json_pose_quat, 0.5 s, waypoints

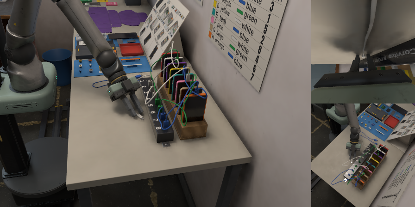R 465 -376 16, 38 -66 -65, 87 49 0, 20. Base. Camera 335 -1148 621, 20 78 -59, 97 -22 4
{"arm": {"position": [0.465, -0.376, 0.016], "rotation": [0.364, 0.456, 0.784, -0.212], "gripper": 0.020}, "base": [0.000, 0.000, 0.000]}

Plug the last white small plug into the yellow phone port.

{"arm": {"position": [0.470, -0.384, 0.016]}}
